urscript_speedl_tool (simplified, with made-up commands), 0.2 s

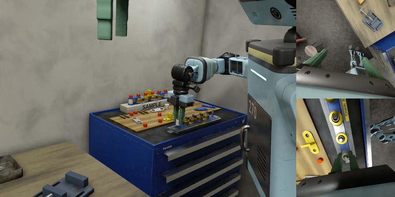R 155 412 1202, 0 100 0, 67 0 -74, 19. L -55 19 497, 0 100 0, 11 0 99, 110. Base. Camera 1418, 1 26 97, 100 -6 0

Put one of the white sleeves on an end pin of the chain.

right: speedl(in_tool([0.000, 0.000, 0.023, 0.00, 0.00, 0.00]), a=5)
right: rq_move(254)
left: speedl(in_tool([0.000, 0.000, 0.000, 0.00, 0.00, 0.00]), a=5)
left: rq_move(0)
set_base([0.000, 0.000, 0.00])
